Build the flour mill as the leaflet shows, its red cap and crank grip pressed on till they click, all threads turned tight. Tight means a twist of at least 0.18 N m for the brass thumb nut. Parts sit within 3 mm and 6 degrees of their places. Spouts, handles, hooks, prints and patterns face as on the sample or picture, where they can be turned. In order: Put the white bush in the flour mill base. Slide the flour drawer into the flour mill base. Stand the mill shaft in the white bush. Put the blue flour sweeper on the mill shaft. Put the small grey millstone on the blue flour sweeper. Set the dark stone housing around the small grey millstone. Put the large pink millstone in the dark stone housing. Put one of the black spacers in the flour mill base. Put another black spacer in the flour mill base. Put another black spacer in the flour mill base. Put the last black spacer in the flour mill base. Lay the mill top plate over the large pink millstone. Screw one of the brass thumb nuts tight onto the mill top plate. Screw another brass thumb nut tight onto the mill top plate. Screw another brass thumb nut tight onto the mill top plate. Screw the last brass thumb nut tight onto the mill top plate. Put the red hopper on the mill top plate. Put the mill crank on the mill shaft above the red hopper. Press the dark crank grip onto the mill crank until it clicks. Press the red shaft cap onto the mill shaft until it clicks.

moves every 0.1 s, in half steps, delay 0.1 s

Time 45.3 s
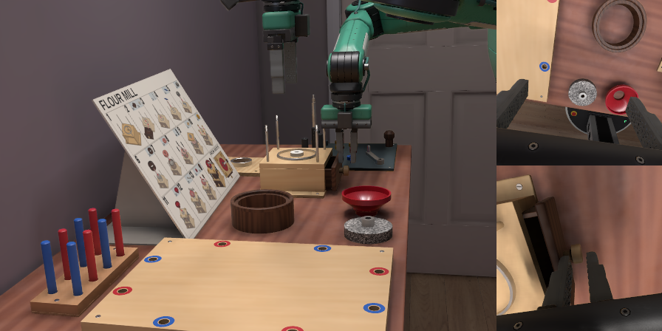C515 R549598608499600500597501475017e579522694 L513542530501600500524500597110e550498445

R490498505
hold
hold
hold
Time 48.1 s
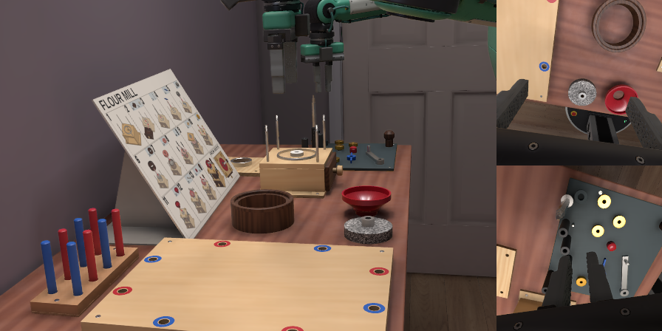C515 R546569693500600500598500521017e632508727 L513542530501600500524500597110e550497445

R473484545502492501500
R485490526
R495496513500498500500
hold
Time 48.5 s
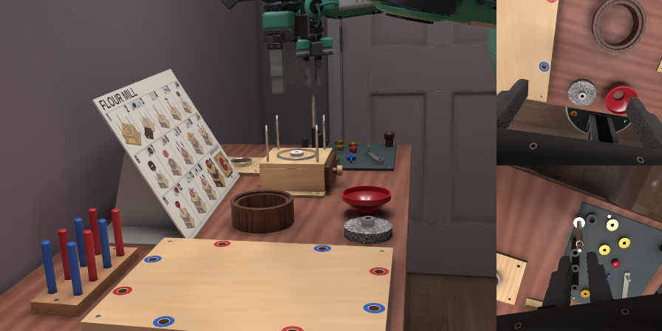C515 R540566702500600500597500526017e631507727 L513542530501600500524500597110e550498445

hold
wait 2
R501498496
hold
R501498496
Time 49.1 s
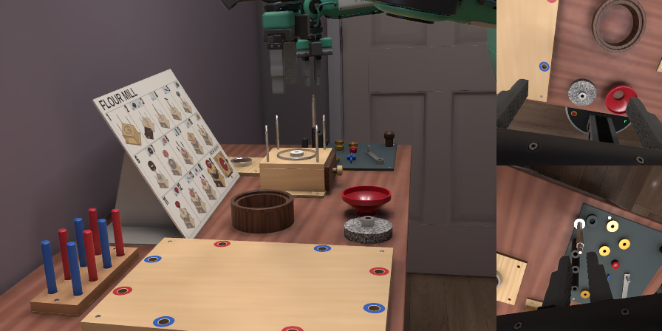C515 R540566702500600500596500526017e631507727 L513542530501600500524500597110e550498445

hold
hold
hold
R503500499502502501515
R503502499502506501500
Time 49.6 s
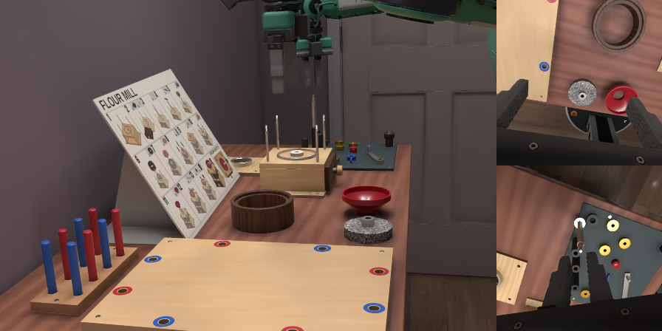C515 R540566702500600500596500526017e630507727 L513542530501600500524500597110e550498445

R503506499500514500500
R503510499500520500500
R503514499500526500500
R504520500500528500500
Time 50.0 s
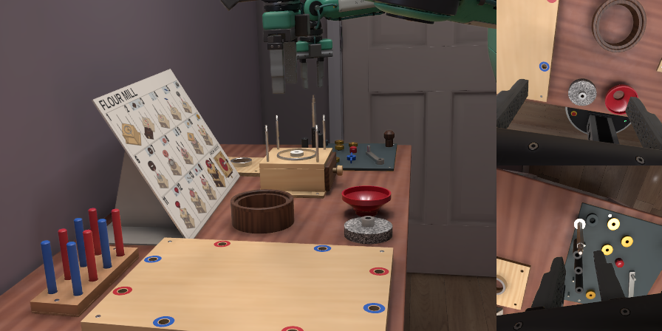C515 R540568702500600501598500517032e630507727 L513542530501600500524500597110e550498445

R504532501500524500500
R502546501500516500500
R503552499500508500500
R503552499
